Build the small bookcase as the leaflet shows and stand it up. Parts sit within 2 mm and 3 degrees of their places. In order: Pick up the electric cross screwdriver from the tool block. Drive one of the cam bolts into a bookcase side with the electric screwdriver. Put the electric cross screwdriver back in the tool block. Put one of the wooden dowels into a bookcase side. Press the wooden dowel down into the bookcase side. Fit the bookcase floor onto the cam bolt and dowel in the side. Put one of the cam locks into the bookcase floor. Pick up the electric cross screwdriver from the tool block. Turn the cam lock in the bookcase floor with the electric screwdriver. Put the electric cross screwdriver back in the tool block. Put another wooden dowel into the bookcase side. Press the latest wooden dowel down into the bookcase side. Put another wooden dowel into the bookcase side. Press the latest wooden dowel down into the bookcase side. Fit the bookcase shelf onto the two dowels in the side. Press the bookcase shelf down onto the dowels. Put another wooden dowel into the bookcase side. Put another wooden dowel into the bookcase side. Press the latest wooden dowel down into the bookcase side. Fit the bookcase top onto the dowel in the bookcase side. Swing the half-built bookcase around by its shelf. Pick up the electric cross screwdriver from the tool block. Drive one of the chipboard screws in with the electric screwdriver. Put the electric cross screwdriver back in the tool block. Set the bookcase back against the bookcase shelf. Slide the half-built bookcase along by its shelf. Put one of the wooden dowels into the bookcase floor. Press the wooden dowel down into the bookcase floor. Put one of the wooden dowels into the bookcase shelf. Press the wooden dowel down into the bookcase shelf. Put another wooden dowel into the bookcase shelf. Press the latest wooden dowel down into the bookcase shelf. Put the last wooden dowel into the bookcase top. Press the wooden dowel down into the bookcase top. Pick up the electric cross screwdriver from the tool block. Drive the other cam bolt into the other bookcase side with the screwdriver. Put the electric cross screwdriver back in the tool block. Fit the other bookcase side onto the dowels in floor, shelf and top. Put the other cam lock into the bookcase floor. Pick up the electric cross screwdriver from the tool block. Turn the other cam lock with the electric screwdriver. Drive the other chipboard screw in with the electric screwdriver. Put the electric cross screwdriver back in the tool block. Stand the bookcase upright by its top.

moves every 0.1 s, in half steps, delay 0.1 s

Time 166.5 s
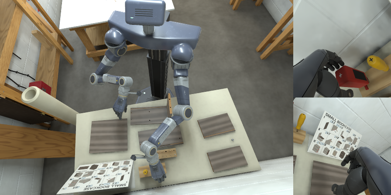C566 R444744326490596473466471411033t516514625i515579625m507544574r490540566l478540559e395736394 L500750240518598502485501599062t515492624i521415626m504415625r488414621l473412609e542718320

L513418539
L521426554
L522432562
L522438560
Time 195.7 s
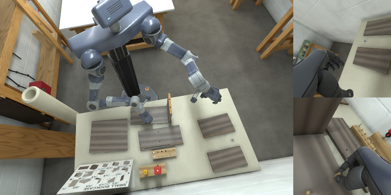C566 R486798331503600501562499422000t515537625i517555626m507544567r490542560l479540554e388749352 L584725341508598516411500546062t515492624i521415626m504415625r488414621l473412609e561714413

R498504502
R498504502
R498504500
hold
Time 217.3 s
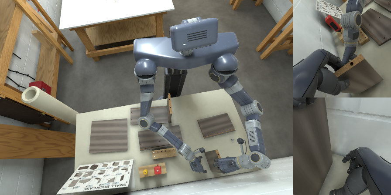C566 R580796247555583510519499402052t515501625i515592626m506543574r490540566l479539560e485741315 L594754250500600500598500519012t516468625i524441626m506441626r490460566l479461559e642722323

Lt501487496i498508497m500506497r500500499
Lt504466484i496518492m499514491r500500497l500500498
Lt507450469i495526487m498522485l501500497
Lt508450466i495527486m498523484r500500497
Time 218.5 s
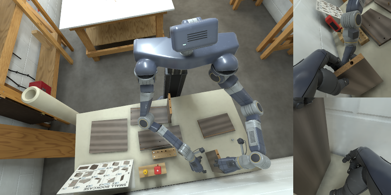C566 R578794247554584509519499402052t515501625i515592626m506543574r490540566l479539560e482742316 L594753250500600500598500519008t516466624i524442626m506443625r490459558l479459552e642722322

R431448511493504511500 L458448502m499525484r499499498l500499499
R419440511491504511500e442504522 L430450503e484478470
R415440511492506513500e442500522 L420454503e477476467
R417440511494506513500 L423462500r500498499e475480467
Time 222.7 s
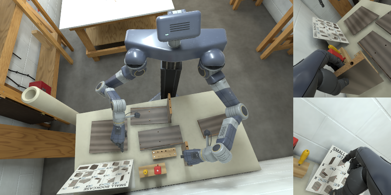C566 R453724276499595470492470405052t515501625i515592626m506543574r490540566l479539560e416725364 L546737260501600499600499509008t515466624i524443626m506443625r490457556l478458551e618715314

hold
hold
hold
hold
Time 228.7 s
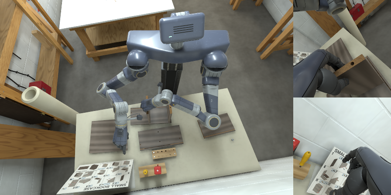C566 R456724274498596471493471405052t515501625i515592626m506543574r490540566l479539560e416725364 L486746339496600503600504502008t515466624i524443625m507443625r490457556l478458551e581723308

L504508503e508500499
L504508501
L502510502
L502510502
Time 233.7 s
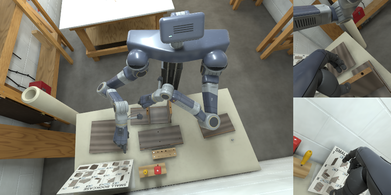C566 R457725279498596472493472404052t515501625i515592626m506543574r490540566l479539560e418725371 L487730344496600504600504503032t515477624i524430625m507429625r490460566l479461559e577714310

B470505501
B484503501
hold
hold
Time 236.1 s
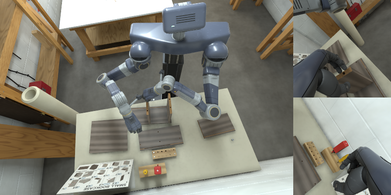C566 R472729301496599488562493422017t515524624i515567625m506544573r490540565l479539559e416719379 L491734353500600500600500503029t515475624i524431625m506431625r490460566l478461559e580715318

R518504528504464503500
R518504528504464501500r500500501l500500501
R518504530504464501500
R518504530504464501500
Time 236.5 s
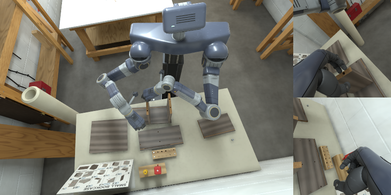C566 R476730307497600490582497442017t515524624i515569625m506544575r490540566l478539560e417719378 L491734353500600500600500503029t515475624i524431625m506431625r490460566l478461559e580715318

R516504530504464501500e499494494
R514504532502464502500
R515504534502464500500
R515504536504464499500
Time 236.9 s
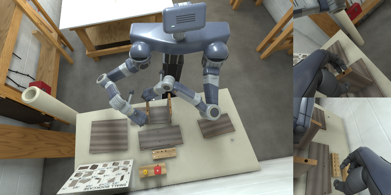C566 R479732313499600492594498467017t515524624i515569625m506544575r490540566l478539560e417720378 L491734353500600500600500503029t515475624i524431625m506431625r490460566l478461559e580715318

R513504537504464499500
R510506541506464499500
R508508545506466499500
R504508544508472501500e498496502
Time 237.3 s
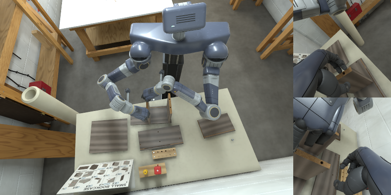C566 R481733322502600496600498493018t515524624i515569625m506544575r490540566l478539560e418721377 L491734353500600500600500503029t515475624i524431625m506431625r490460566l478461559e580715318

R499508538509478505500
R499504524
hold
R502500502502500500500
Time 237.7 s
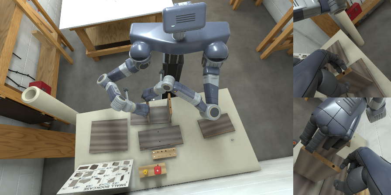C566 R481734328500600500600500503018t515524624i515569625m506544575r490540566l478539560e417720378 L491734353500600500600500503029t515475624i524431625m506431625r490460566l478461559e580715318

R502500502
R502502502 L502502502
R503524504 L502524502
R503544504 L503544504
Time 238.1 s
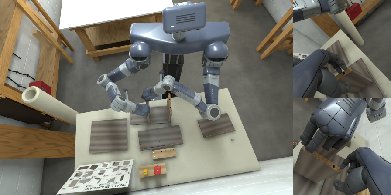C566 R481737328500600500600500503018t515524624i515569625m506544575r490540566l478539560e418722379 L491737353500600500600500504029t515475624i524431625m506431625r490460566l478461559e581716319

R502536502 L503538504
R500526502 L504528501
R498532500i499503501 L504532501i500498501m500498501
R496538499 L504538499
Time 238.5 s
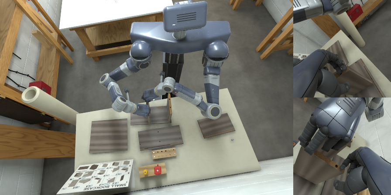C566 R482740328503600500600497503015t515524624i516564623m506544575r490540566l478539560e419725381 L491739353496600500600504504028t515475624i524432624m506432624r490460566l478461559e583719320

R494540497 L504542499i500497502
R492540497 L504542499m500497502
R490538497i499508504 L506540499i500496502
Ri499509504 L506540499500502488500m501496502
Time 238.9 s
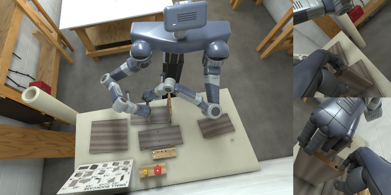C566 R483741328504600499600496503014t515524624i516562622m506544575r490540566l478539560e420726381 L491741353494600500600506504028t515475624i523433624m506432624r490460566l478461559e584721321

Ri499510505 Li500495503m501496503
Ri499512505
Ri499513505 Li501495503m501496503
Ri499515505
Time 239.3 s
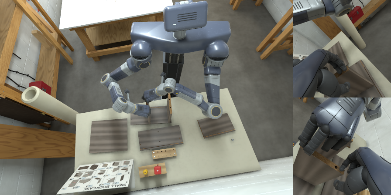C566 R483741328504600500600496503014t515524624i516562623m506544575r490540566l478539560e420726381 L491740353494600500600506503028t515475624i523432625m507432625r490460566l478461559e584721321

R490536499i499516505 Li501494502
R490534499i499517505 Lm500495502
Ri499518504 L502542500i501493502
Ri499519504
Ri499520503 Li502492502
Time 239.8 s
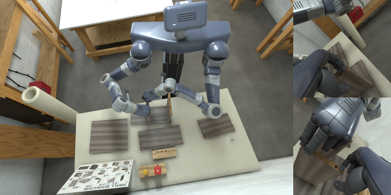C566 R482740328504600499600496503015t515524624i516564624m506544575r490540566l478539560e420726381 L490740353494600500600506503028t515475624i523433625m507431625r490460566l478461559e584721321

Ri499520503 Li502491502
R494536499i499521503 Li502490502
R494534499i499521503 Li502489502
Ri499522503 L504542499m499495503
R496536499i499522502 Li502488502
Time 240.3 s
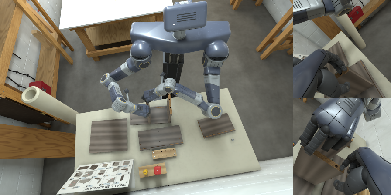C566 R482740328504600500600496503016t515524624i515566625m506544575r490540566l478539560e420726381 L490741353494600500600506503027t515475624i523434624m507431624r490460566l478461559e584721321

Li503487503
Ri499522501 Li503486503
Ri499522502 Lm499494504
Ri499523502 Li503485503
Li503484503
R498536498i498523502 Li504484503m499493504
R498538498i498524502 L504544497i504483503
R498540498 L504546497i504482503
R498542498 L504548499
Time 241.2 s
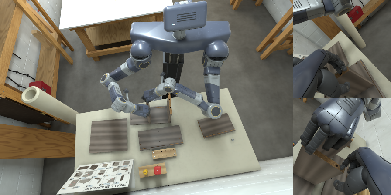C566 R481740328504600499600496503016t515524624i515567625m506544575r490540566l478539560e420726382 L491740353494600500600506503028t515475624i523434625m506431625r490460566l478461559e584721321

R498544498i499525501 L502550500i504481503
hold
Ri499526501 Li504480502m500493504
Ri499527502
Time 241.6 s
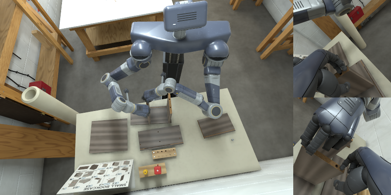C566 R482741328504600499600496503016t515524624i515566624m506544575r490540566l478539560e420726382 L491740353493600500600507503028t515475624i524433625m506431625r490460566l478461559e584721321

Ri499527502 Li504479502
L502550500
hold
R496540499t500505500i499513503 L502548500502500484500i504479503
R494524497502498514500t500506500i499503502 L504532499501500478500
R492504497502498518500i500500502 L506514497501500474500
R492486497502498514500t500504500i500499501 L504498497m500498503
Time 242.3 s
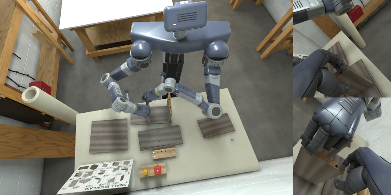C566 R481740328501600500600499503011t515529624i515566625m506544575r490540566l478539560e419724380 L492740353498600500600502503034t515475624i525426627m506426627r490460566l478461559e581719320

R494470499t500502500i500495500 L502482500i501493499m500500502
R500452502t500505499i500494499m500500499r500500499l501500499 L502460502i497513498m500501501
R505448505t500507498i501493498m500500497r500500497l501500497 L506446503499498496500i497517498m500504498
R505468505t500499500i500499500m500499500r500499500l501500500 L523446491496490501500i497513499m500505497
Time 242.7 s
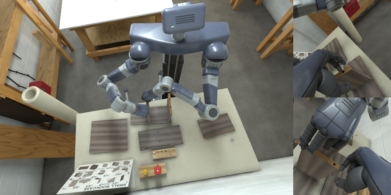C566 R479733327497600501600503504005t515533624i515562625m506544574r490540566l479539559e417718375 L491734352505600500600495503037t515475624i526421627m506426629r490460566l478461559e577713318

R504490503t500497501m500500501r500500501l500500501 L537450477494482503500i499506499m500504497e524468487
Re496494501 L549442461493474505500
L558432452489468508500
L562428451489466508500
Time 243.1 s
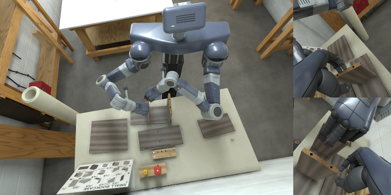C566 R480730327496600500600504504007t515531625i516562625m506544574r490540566l479539559e416716375 L500721346502600496598499519030t515475624i524431625m506431625r490460566l478461559e584705315

L562428453489468508500
L562428453489468508500e559442492
L562428453489468508500e574424496
Re500500500 L562428451487468508500e579418506
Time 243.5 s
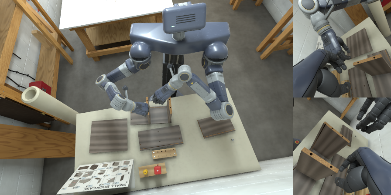C566 R480730328496600501600504504007t515531625i515562625m506544575r490540566l479539560e416716375 L513704334498599488590508543030t515475624i524431625m506431625r490460566l478461559e596692313

L560428452489470508500e585416517
L560428454489470510500e580428526
L560426454489470510500e575440530
L560428454487472508500e567446535
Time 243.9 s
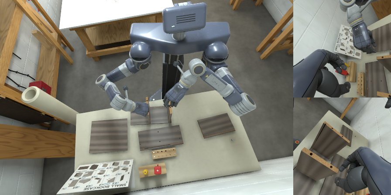C566 R480730327496600501600504504007t515531625i515562625m506544575r490540566l479539560e416716375 L526688323495597478577518561030t515475624i524431625m506431625r490460566l478461559e613676318

L560428452487472508500e555460533
L560428452487472508500e542472529
L560426452489472508500e522488515
L558426452487472508500e504498503
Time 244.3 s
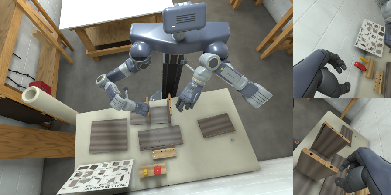C566 R480730328496600501600504504007t515531625i515562625m506544575r490540566l479539560e416716375 L539671311494595468561529574030t515475624i524431625m506431625r490460566l478461559e622669324

L558428452487474508500e500502500
L558428454487474506500e500500498
L559430456487476506500e491500495
L548440463489480506500e489502493
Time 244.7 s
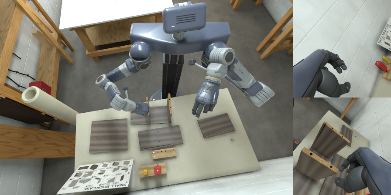C566 R480730327496600501600504504007t515531625i515562625m506544575r490540566l479539560e416716375 L552655300496591459543539581030t515475624i524431625m506431625r490460566l478461559e622669324

L536456471490484503500e494498497
L520476485
hold
hold
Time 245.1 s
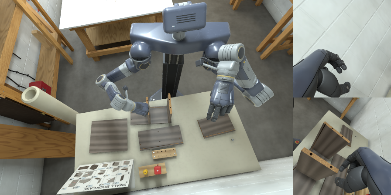C566 R480730327496600501600504504007t515531625i515562625m506544575r490540566l479539560e416716375 L558647294498589454535544583030t515475624i524431625m506431625r490460566l478461559e621668324

hold
hold
B500500499
B502500492
B506499478
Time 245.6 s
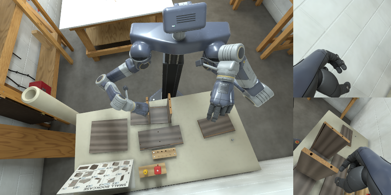C566 R479730328496600501600504503007t515531625i515562625m506544575r490540566l479539560e416716376 L557647294498588453536544582030t515475624i524431625m506431625r490460566l478461559e620668323

B510499462
B514499449
L496500499 B517498439
B519497433
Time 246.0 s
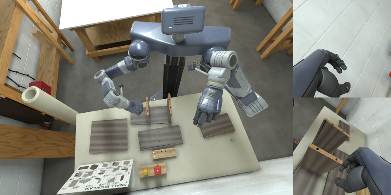C566 R467730331496600501599504489007t515531625i515562625m506544575r490540566l479539560e411716388 L539647286491589454547544576030t515475624i524431625m506431625r490460566l478461559e605668306

B519497431
B518498433
B516498438
B514498448
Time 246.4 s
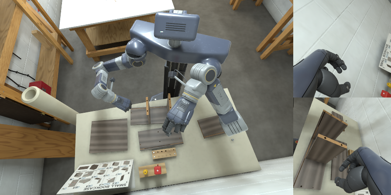C566 R449730339497600502595504469007t515531625i515562625m506544575r490540566l479539560e407716406 L510647281482589457562544565030t515475624i524431625m506431625r490460566l478461559e580668286

B510499461
B506500476
B502500490
hold
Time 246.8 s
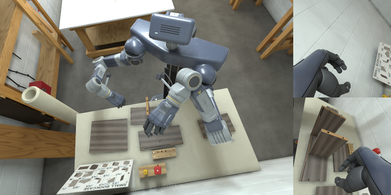C566 R443730344497600502592504461007t515531625i515562625m506544575r490540566l479539560e406716414 L499647280479589459567544560030t515475624i524431625m506431625r490460566l478461559e569668280

hold
hold
hold
R502502498 L500500500
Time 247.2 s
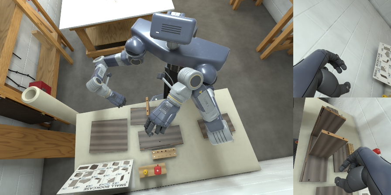C566 R443730344497600502592504461007t515531625i515562625m506544575r490540566l479539560e406716414 L500647280479589459567544560030t515475624i524431625m506431625r490460566l478461559e569668280

R520516481
R539534462
R553548446
R560556435e508520442
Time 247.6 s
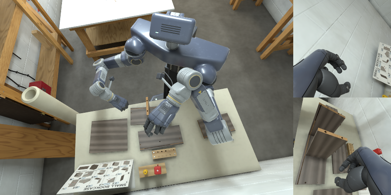C566 R450737336497600503592504461007t515531625i515562625m506544575r490540566l479539560e407719407 L500647280479589459567544560030t515475624i524431625m506431625r490460566l478461559e569668280

R563558431498504500500e512518440
R563558431498508500500e516520439
R563556429498510498500e520520437
R565554429498510498500
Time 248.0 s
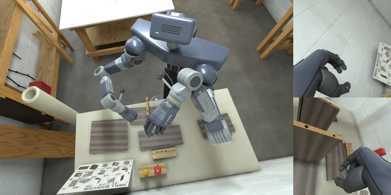C566 R464750320497600503590504457007t515531625i515562625m506544575r490540566l479539560e410723393 L500647280479589459567544560030t515475624i524431625m506431625r490460566l478461559e569668280

R565552429498512500500
R567552430498516498500
R567552430496518499500
R569552430496518499500e538512440
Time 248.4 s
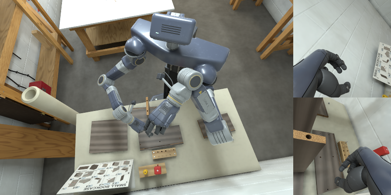C566 R478762304498600502585503448007t515531625i515562625m506544575r490540566l479539560e417728379 L500647280479589459567544560030t515475624i524431625m506431625r490460566l478461559e569668280

R570552432498516498500
R568552432498516498500
R567552430496518499500
R567552430496518499500
